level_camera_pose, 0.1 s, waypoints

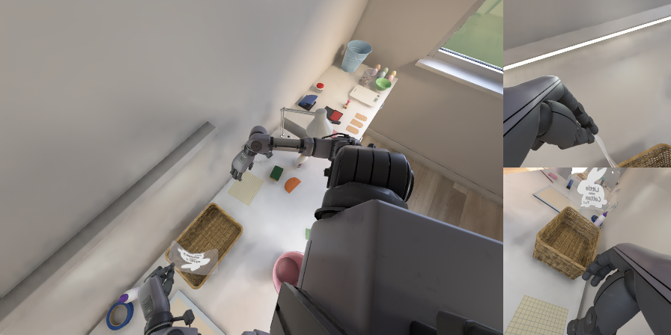R -36 774 329, 0 100 0, -70 0 -71, 60, tips 15 9 125, 24 84 126, 5 84 126, -14 84 122, -35 81 111. L -269 645 -64, -1 85 53, 69 39 -61, 0, tips 10 -41 125, 20 -46 124, 5 -44 65, -12 -42 58, -28 -39 53. Base. Camera 1819, 0 91 42, 100 0 0
R491694332500600500430500429060t500500500i500500500m500500500r500500500l500500500 L433661234499585553569539439000t500500500i500500500m500500500r500500500l500500500 B500500500

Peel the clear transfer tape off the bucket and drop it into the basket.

Rr500499500l499504498 L433661234500585553569538438001t506488496i499506497l500499499
